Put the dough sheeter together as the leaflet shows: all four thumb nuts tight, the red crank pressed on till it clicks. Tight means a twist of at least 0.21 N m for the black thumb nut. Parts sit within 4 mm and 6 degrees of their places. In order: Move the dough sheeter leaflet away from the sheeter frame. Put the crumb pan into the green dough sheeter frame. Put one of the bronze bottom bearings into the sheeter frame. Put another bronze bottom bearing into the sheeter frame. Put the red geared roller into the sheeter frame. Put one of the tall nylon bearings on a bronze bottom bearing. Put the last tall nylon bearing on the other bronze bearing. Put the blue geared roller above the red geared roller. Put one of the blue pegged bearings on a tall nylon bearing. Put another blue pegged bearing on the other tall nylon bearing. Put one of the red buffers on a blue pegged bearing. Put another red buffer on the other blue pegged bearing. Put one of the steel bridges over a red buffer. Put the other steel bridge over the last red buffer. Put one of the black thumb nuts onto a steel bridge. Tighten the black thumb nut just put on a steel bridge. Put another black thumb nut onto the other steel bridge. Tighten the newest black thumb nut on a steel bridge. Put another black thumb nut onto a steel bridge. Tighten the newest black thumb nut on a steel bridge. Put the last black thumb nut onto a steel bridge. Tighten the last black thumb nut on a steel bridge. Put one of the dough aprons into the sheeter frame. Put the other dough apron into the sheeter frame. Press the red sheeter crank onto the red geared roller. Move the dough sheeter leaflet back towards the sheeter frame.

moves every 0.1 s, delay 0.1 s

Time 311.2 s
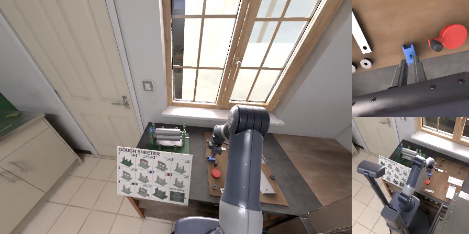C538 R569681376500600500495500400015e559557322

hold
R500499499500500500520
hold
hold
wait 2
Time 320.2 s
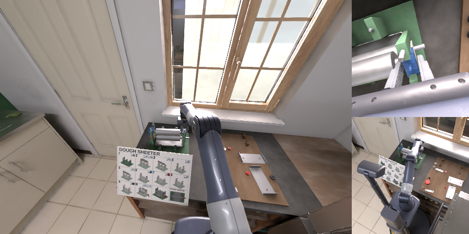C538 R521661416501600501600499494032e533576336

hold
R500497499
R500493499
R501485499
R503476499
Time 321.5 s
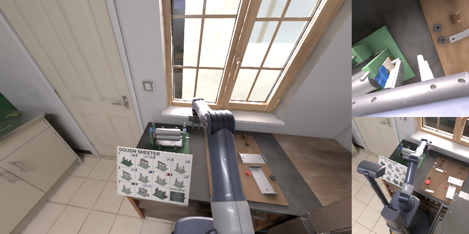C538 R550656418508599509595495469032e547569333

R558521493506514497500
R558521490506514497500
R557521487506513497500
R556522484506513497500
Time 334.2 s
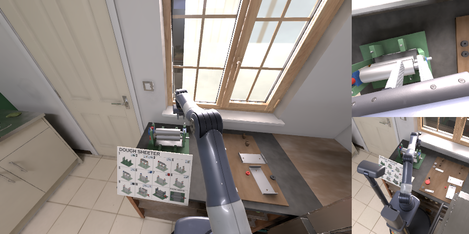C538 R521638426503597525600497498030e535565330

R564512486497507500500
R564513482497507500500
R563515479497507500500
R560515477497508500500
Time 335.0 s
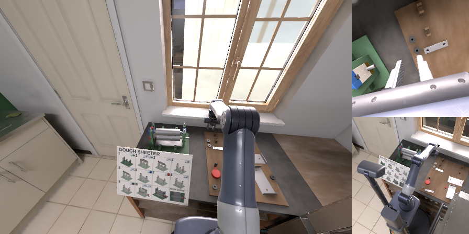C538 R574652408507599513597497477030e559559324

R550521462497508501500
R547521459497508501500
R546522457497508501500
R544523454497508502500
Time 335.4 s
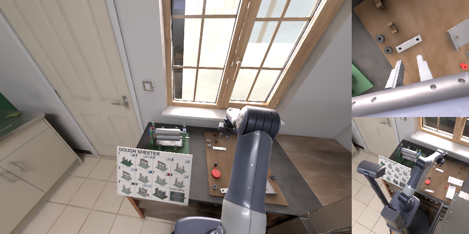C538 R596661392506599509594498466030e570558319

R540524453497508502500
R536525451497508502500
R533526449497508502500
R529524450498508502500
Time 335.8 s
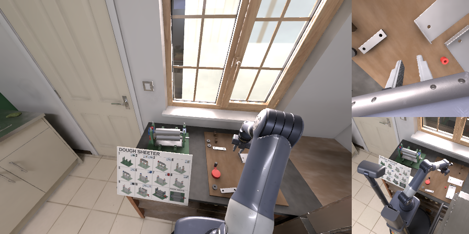C538 R613673371503600504589499455030e581558314

R524522453498507501500
R517517463498506501500
R511512474499504501500
R506506486499502500500
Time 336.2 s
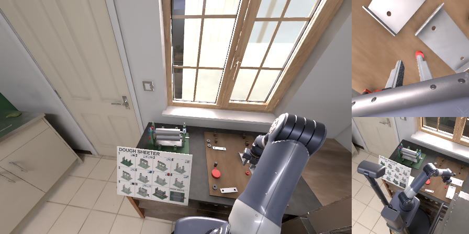C538 R623682353500600501584500446030e588559310

R502502494
hold
hold
hold
hold
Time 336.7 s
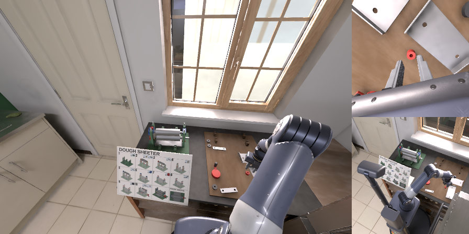C538 R624683351501600500584500445030e589559310

hold
R499500500
R498500500
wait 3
R500499499500500500503
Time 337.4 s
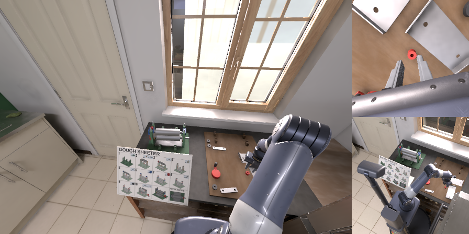C538 R623683351501600500584500445030e589559310

hold
R500501499
R501505499
R501510499
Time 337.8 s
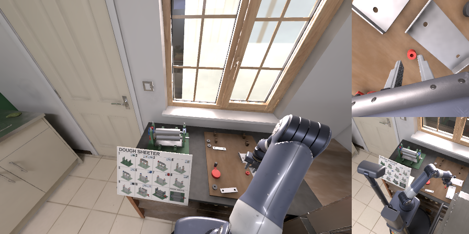C538 R624684351501600500584499445033e589560310

R501515499
R501517499
R501518498
R500514499
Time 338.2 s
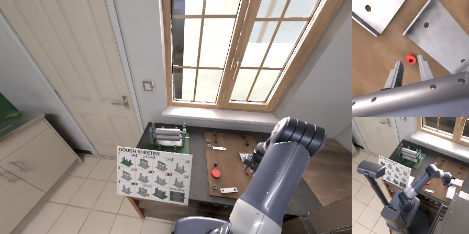C538 R624691351501600500584500445033e592564313

R499510499
R500505500
hold
hold
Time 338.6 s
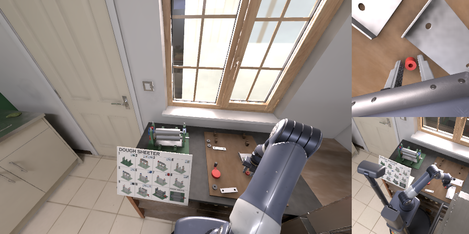C538 R624694351501600500584500445033e593566314

R499499499
hold
hold
R500499499500500501478
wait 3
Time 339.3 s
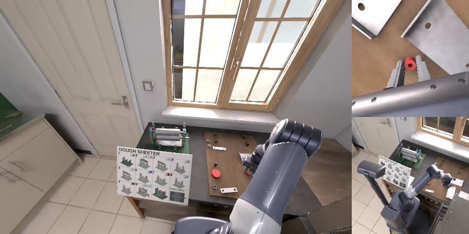C538 R624694351500600500584500445022e593566314

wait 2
R499499500
R499496501
R498491503
R495485510500499500500
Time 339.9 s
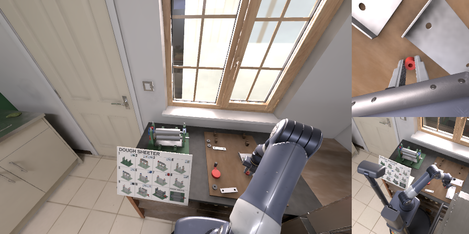C538 R624693351500600500584500445021e592565313

R490480520500497500500
R484477533500495500500
R477477542500494500500
R471477547501493500500
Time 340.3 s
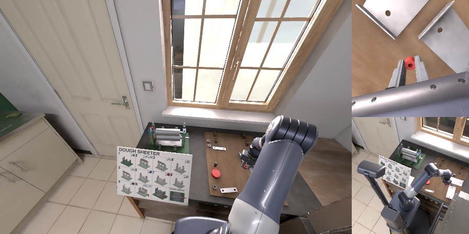C538 R619685362500600500586500450021e585563317

R467477548501493500500
R464477546500493500500
R462478543500493500500
R458478541501493500500
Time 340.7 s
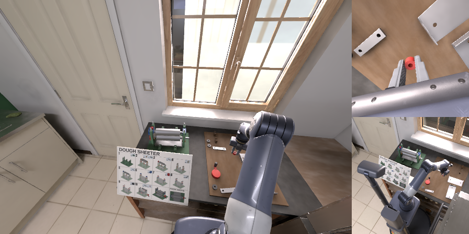C538 R604675383500600500591500459021e574564323

R456479538501493500500
R452478535500493500500
R450478533500493500500
R449478529500493501500
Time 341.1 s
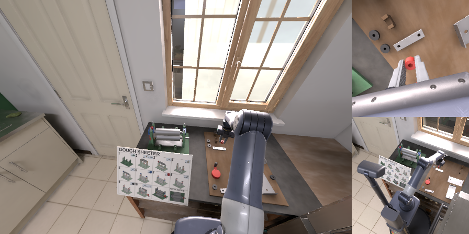C538 R584665399501600500595499469021e563566329

R448478525500494501500
R446478522501494500500
R445479520501493500500
R444479516500493500500
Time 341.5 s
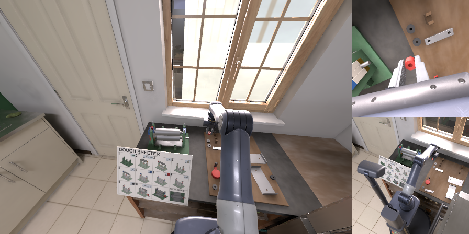C538 R560656411501600501598499479021e551568332

R443479512500494500500
R442480509500494501500
R444482506500494501500
R452488503500494500500
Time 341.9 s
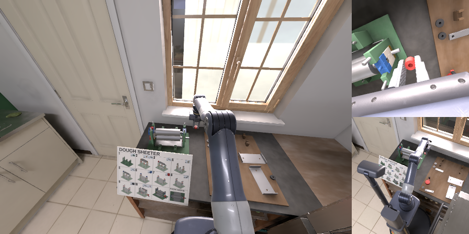C538 R535647416501600500599499488021e539570334

R463496500500495500500
R477506499
R489512499
R496512499
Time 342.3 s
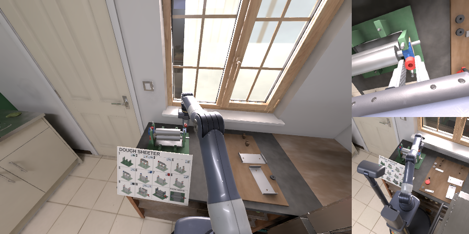C538 R521647417501600500600499494021e533573334

R500509499
R501504499501499500500
hold
hold
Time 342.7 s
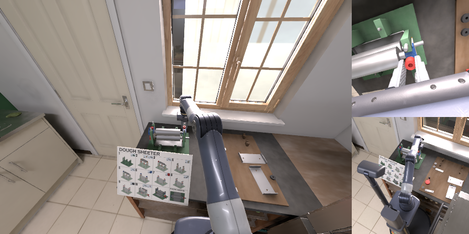C538 R520651417501600501600499494021e533573335

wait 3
R502499499
R502499498
hold
R501499499
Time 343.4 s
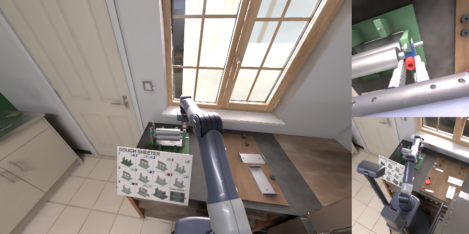C538 R521651416501600501600499494021e533573334

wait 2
R501500498
R502501498500501501500
R502502498
R501503499
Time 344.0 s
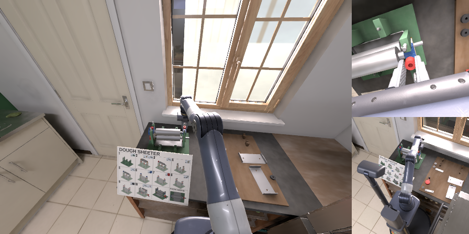C538 R521651416500600501600500493021e534573334

R500504499
R501505499
R501504499
R501504499
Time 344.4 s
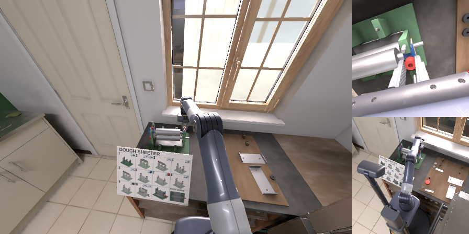C538 R521654416500600501600500494021e534574335

R501505499
R501505499
R501504499
R501504499
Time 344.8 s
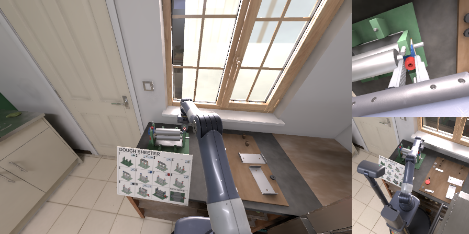C538 R521656416500600501600500494021e534574335

R501503499
R501499499
hold
hold
hold
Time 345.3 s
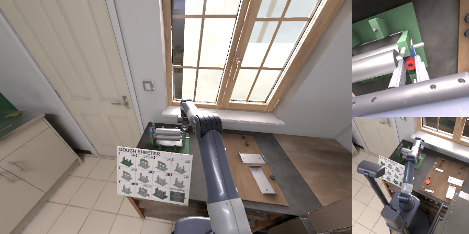C538 R521657416500600501600500494021e534575336

hold
hold
R501499499500500500513
hold
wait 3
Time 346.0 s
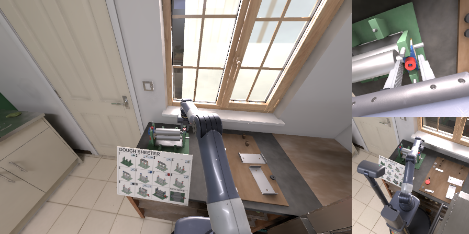C538 R521657416500600500600500494034e534575336

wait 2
R501496499
R501492498
R504486498500501500500
R509481497500502500500
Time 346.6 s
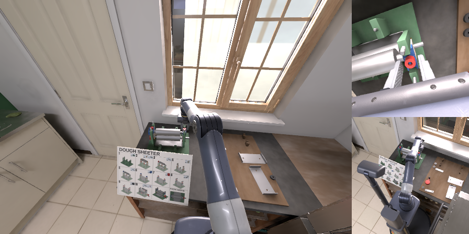C538 R522653416500600500600500493034e534573335

R519484492499505501500
R532491487497509503500
R544501481496513504500
R552510475496517504500
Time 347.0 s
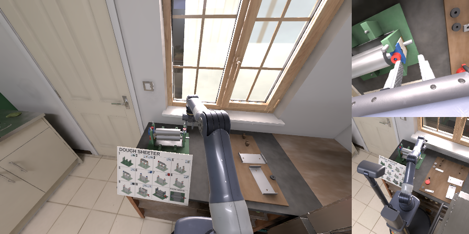C538 R534650411496600497598503480034e541567332

R553516469496518504500
R552518465496519505500
R549517461496519505500
R547517457495520504500
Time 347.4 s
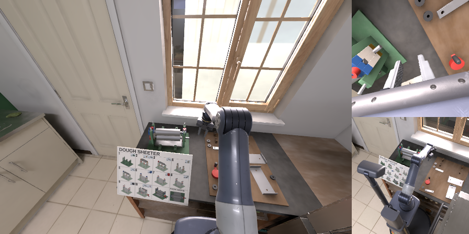C538 R557658397488599493588508453034e554561326

R542518454495520504500
R539518451496521504500
R534517449496521504500
R529518446496521504500
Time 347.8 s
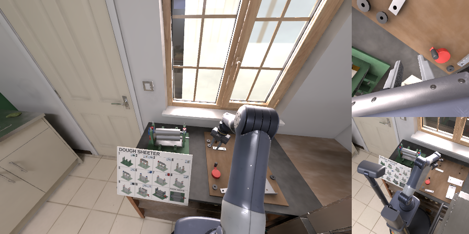C538 R574666376479597492568509427034e566555318

R525518443495521503500
R521518441495522503500
R516519440495523503500
R511518439495523503500
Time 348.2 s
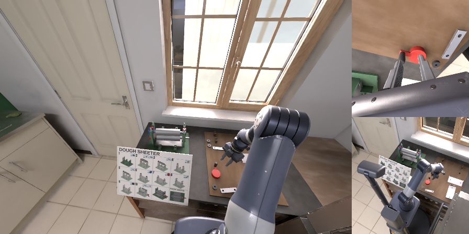C538 R583674351471596494540507409034e575551310

R506517441495522503500
R502516448495520502500
R499512460496515502500
R498508473497510501500
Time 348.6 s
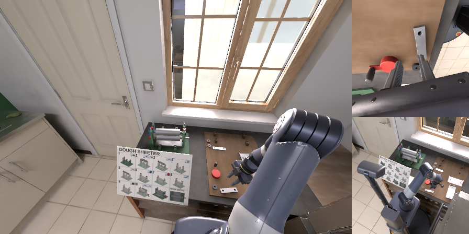C538 R585681329466594498511502401034e582550303

R499504485498505500500
hold
R500500499500500500500
hold
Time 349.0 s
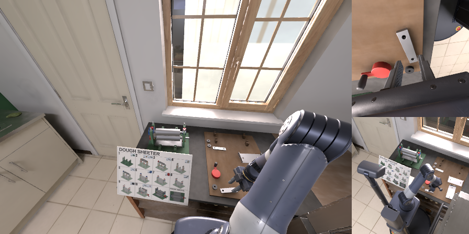C538 R584683325466594498506500400034e583550302

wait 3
R500502500
R500505499
R500510499
R499516499500499500500
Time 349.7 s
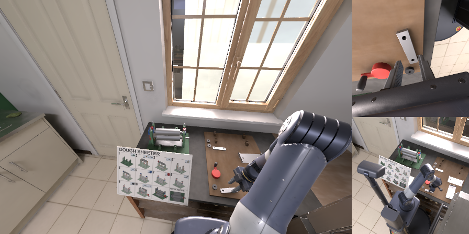C538 R584684325466594498506500400034e585551303

R499519499
R500518500
R500514500
R500509500
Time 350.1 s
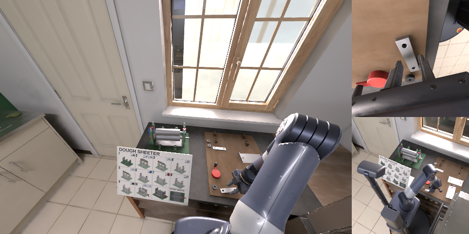C538 R584692325465594497507500400034e589557308

R500504499
R500501499
hold
hold
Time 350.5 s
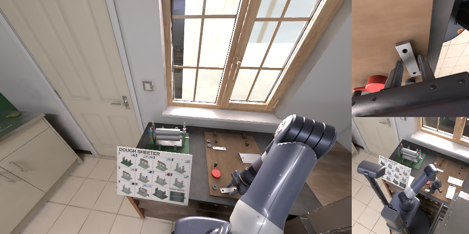C538 R584694325465594498507500400034e589558308

R500500500
R500500500500500500478
hold
hold
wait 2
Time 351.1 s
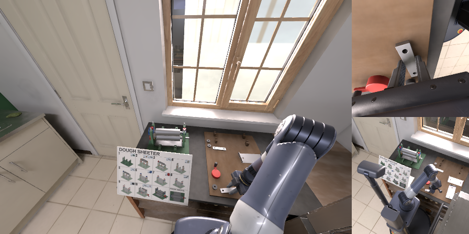C538 R584694325465594497507500400023e589558308

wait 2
R500497499
R500492499
R500483503501497500500
R500475509503492499500
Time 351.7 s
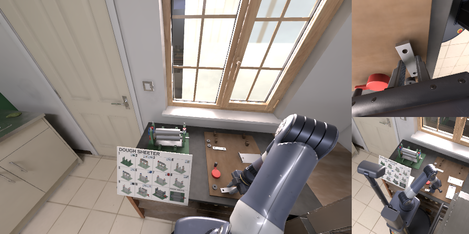C538 R584691325466594497509501400023e587555306

R501470520506483498500
R500469531508473498500
R498471540510465498500
R496473547511460498500
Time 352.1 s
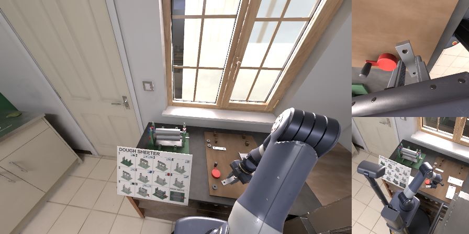C538 R584678338470595496545510411023e578549305

R493475550511458498500
R490476550512458498500
R486476550512457498500
R482476550511457497500
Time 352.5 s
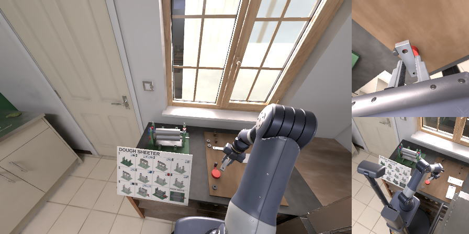C538 R580667360477597495589519460023e569549310

R477477549510457497500
R473477549510457497500
R470478547509457497500
R467479545509457496500
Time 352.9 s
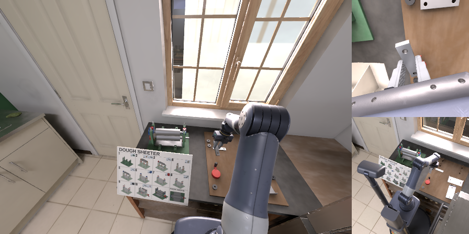C538 R569657382485599496595515526023e560552316

R463479544509457496500
R459479542509456496500
R455481539508456496500
R451481537507457495500
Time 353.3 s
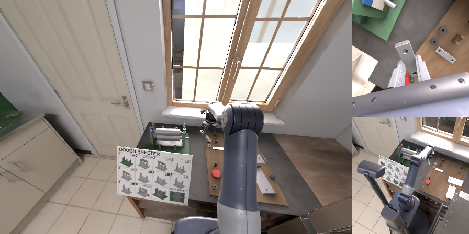C538 R551649400493600501559503581023e550556323

R449482534507457495500
R446483531507457495500
R443484527507457494500
R441485524507458493500
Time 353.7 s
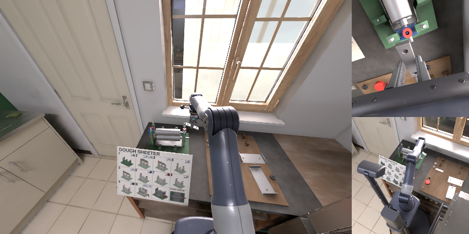C538 R527642414500600508497492600023e537563328

R440487520507459493500
R438489516507459493500
R437490510507460492500
R436490506507460491500
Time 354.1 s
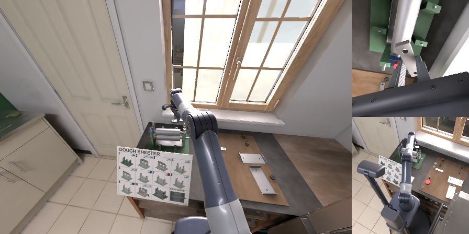C538 R499637422503598519439487578023e523571330

R436491502507461491500
R435493498506462491500
R439498495506465491500
R447505493506469492500
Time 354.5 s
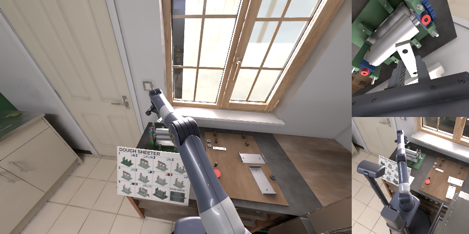C538 R472635422504595530405494532023e509578329

R460512493504477494500
R475517495503486496500
R489517497502492498500
R497512497
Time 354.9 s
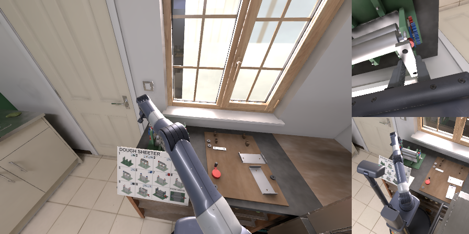C538 R459642420503594535400500507023e502582328

R500505498
hold
R501499499
hold
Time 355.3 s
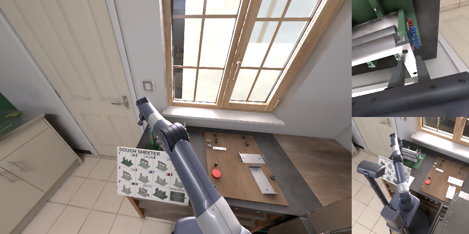C538 R459644420502594535400500506023e502582328

hold
R501499498
R501500497
R501502498501500501500
R501503498
R501504499
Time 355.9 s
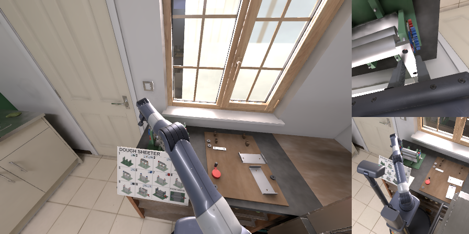C538 R459645420502593536400499506023e502581327

R500504499
R501498499
hold
hold
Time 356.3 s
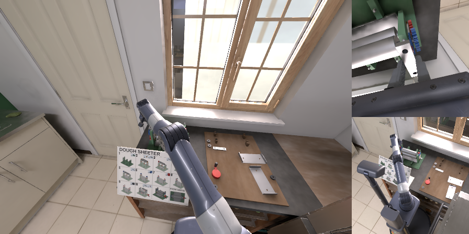C538 R459645420502593536400499506023e502581327

hold
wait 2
R500499499
R500500499
hold
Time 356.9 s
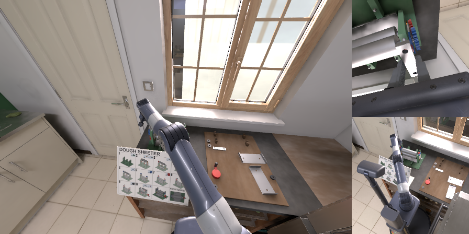C538 R458645420502593536400499506023e502581327

R501501498
R502499498
R502498499
hold
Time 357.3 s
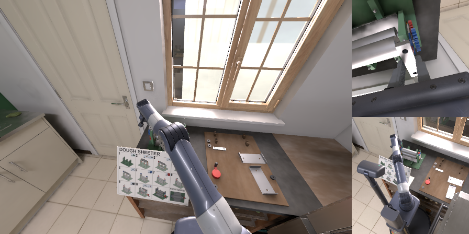C538 R459646419502593536400499506023e502581327

R501498500
R500498500
hold
R500498499
